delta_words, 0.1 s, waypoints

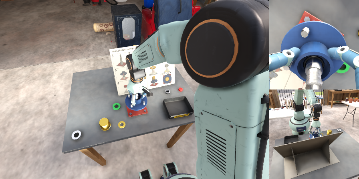R 9 549 396, 0 100 0, -97 0 -23, 51, tips 0 -34 145, 29 17 146, -29 17 145. Base. Camera 650, 0 77 64, 100 0 0

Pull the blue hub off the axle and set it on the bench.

R up 3 tipaway 0 close 15t500539478i452472460m548472461 B500500500
